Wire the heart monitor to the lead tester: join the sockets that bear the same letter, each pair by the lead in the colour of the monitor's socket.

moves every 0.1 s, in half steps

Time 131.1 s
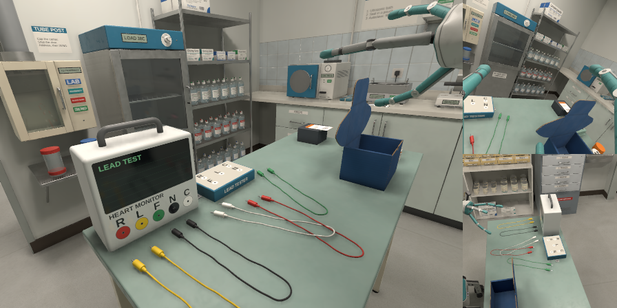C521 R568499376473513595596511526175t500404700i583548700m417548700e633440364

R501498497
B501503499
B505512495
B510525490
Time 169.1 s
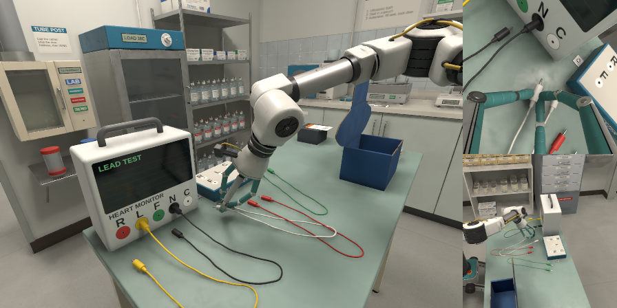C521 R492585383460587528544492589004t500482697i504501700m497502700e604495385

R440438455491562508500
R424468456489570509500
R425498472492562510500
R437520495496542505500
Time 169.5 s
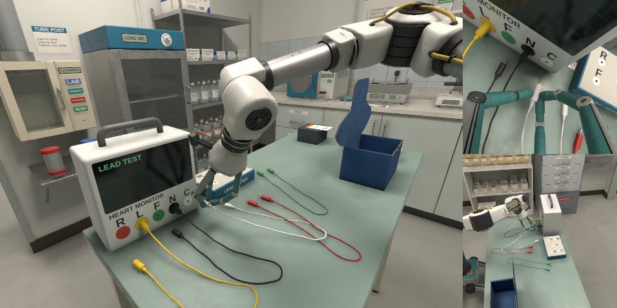C521 R482581378467587536572498569004t500482697i504501700m497502700e588489379

R453532516
R468530520
R484520515501502502500
hold
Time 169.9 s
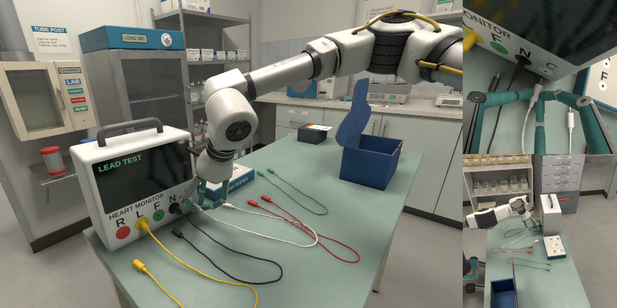C521 R477585382469587538577499564004t500482697i504501700m497502700e581492378

hold
hold
hold
R497496502498502501500
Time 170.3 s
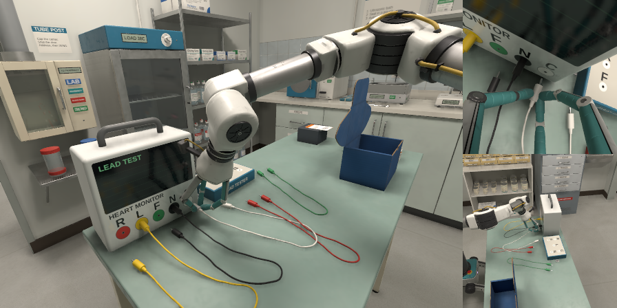C521 R477585382468587538576499564004t500482697i504501700m497502700e581492378

R493494507
R486494511e492504498
R485496514
R484498512
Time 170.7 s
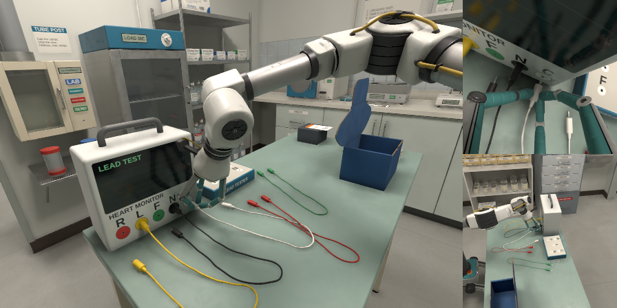C521 R475585384469587538577500564004t500482697i504501700m497502700e580492378

R484498512
R489498509
hold
Rt500523492i466481480m534481480
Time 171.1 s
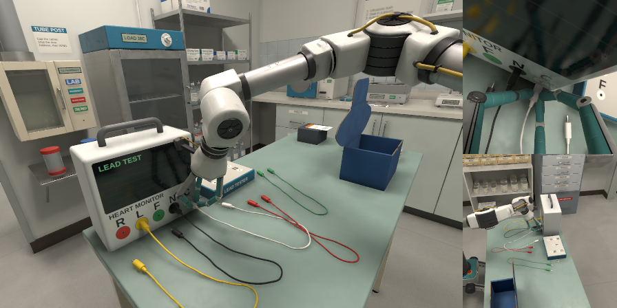C521 R473585385469587538577500564004t500482697i504502700m497502700e579493378

Rt500526491i462479477m537479477
Rt500529489i459477473m540477474
hold
R495498503
R490496511
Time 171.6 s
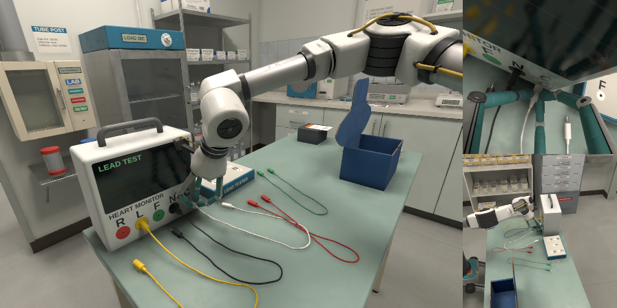C521 R473585385469587538577500564004t500483697i503501700m497502700e579493378

R486496516
R485496517
R485498517
hold
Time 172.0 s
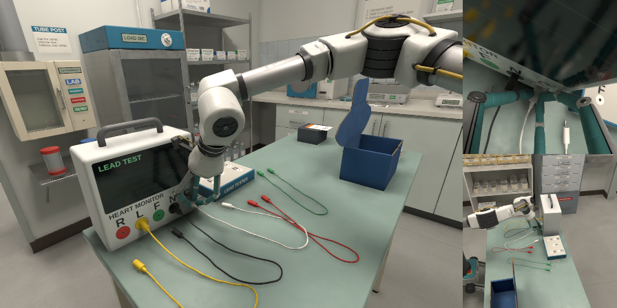C521 R472585387469587537577500564003t500483697i502502699m496502700e578494378

R494498506
R502498499
R504498495
hold
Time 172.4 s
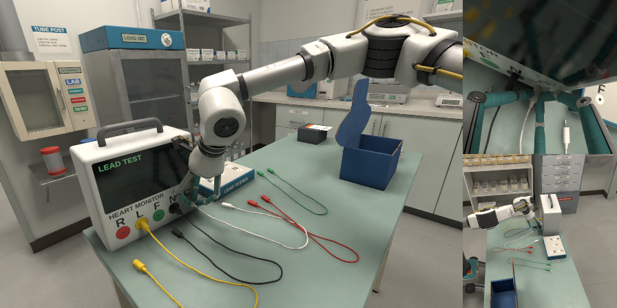C521 R472585387468587537577500564003t500483697i503501700m496502700e578494378

R502498496
Rt500525491i463479477m537479477
Rt500519494i470483483m530483483
hold
Rt500490500i502501499m498501499
Rt500489500i502502500m498501500
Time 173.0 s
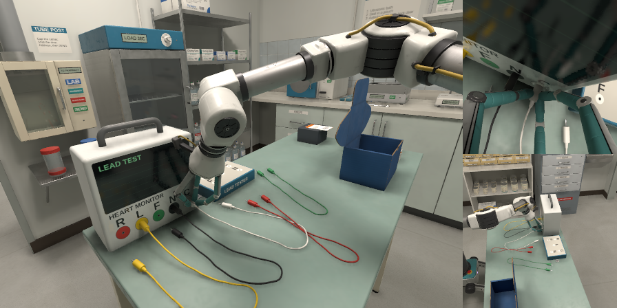C521 R472585387468587538577500564006t500481697i504501700m496502700e578494378

Rt500489500
Rt500487501
Rt500493502
Rm501500499
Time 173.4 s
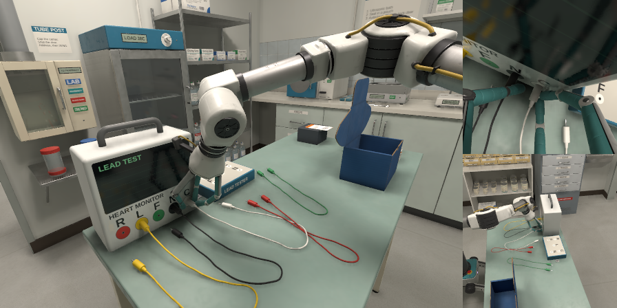C521 R472585387468587538577500564020t500464698i506503700m494504700e578494378

Rt500501501m501499499
hold
Rm500499500
Rm501499500
Rt500499500
hold
Rm502498499
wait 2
R506478494m502497498
R513460491
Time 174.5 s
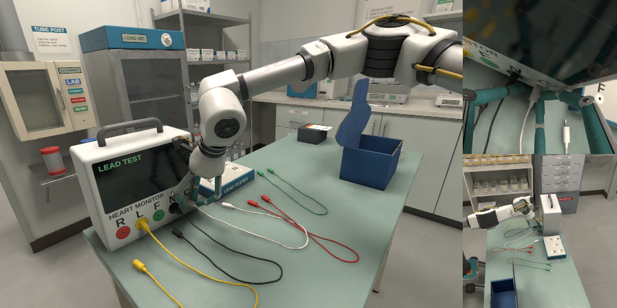C521 R472585387469587538577500564019t500465699i506503700m495503699e578493378

R539454494502490499500
R568466499505480497500m501500500
R605494512506466494500m500502501e620498535
R629514520507456493500e646514540
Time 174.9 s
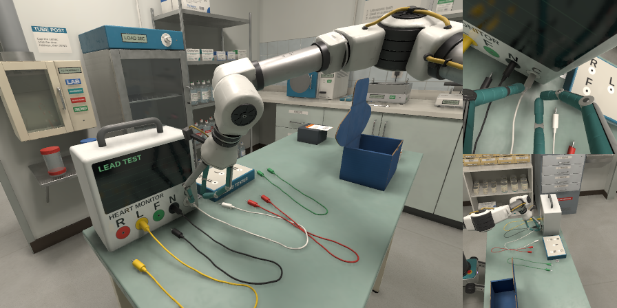C521 R481579387466587537571498570019t500465699i506503700m495502699e589491380

R637524522508450490500e658524537
R631526519508452490500m500501500e650532528
R604522514506462491500
R576516508506472494500
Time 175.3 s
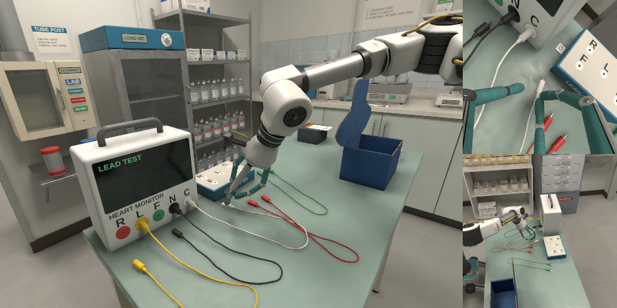C521 R501583390461587531550492586020t500465699i506504700m494503699e613494385

R544510503502484496500
hold
hold
hold
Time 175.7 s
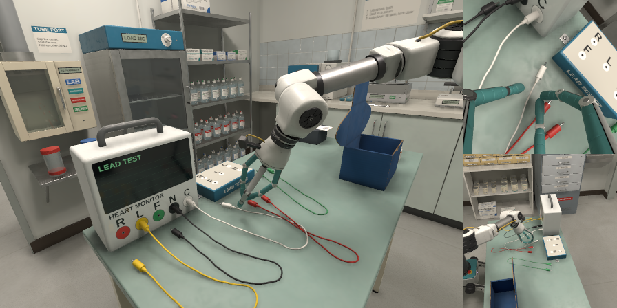C521 R507585391460587529544490589020t500465699i506504700m494503699e620496386

hold
R479508508500498500500t500502500i497498499m502499500
R461518520t500504500i496498499m504498500
R446528527t500504500
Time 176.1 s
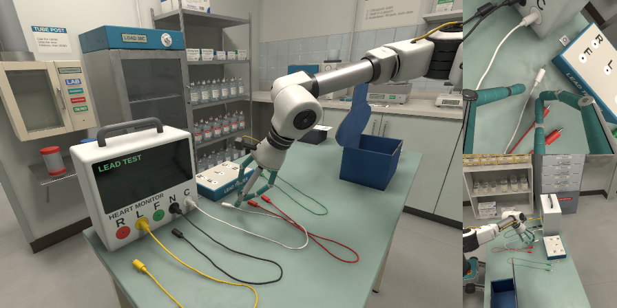C521 R504587393460587528543491590016t500467699i505502700m495502700e618497386

R444532528500498500500t500504500
R458534520t500505500
R473532513
R486524504t500504500
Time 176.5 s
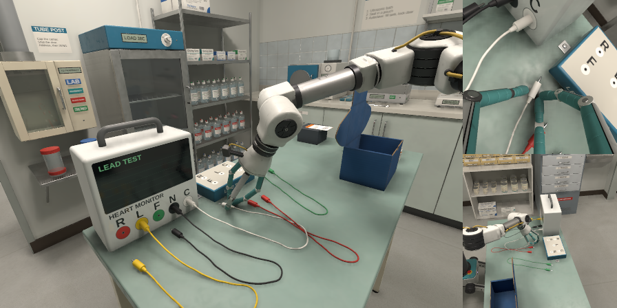C521 R497593396461588528543491590012t500473699i505502700m495502700e610500387

Rt500504500
Rt500504500
Rt500504500i498500499
Rt500504500
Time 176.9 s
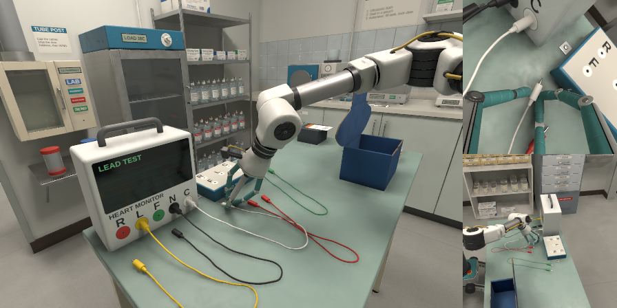C521 R496593396460587528543491590009t500478699i506502700m496502700e609501387

hold
R503502501502500499500t500503499i492496497m507496497
Rt500515495i477488489m522487489
Rt500527489i464480478m535480478
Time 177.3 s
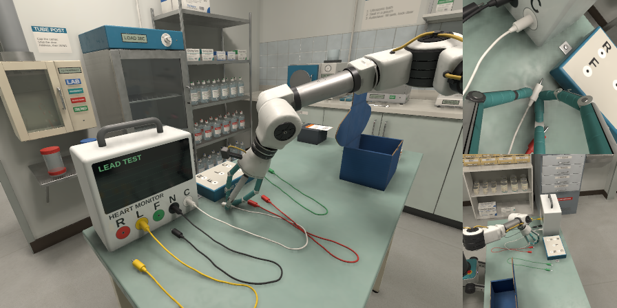C521 R496593396460587528542491590006t500480698i505501699m497501699e609501387

Rt500530488i460479474m540478474
hold
Ri461479475
R503486501502496499500
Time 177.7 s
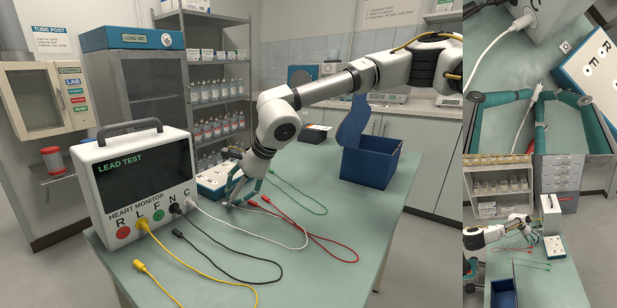C521 R496593396460587528543490590004t500482697i504501699m498501699e609501387

R502464506506492498500e507484496
R500436514515480493500t500525491i464481478m535480478
R498412523529464486500t500518494i471485484m528484484
R495404529544446477500
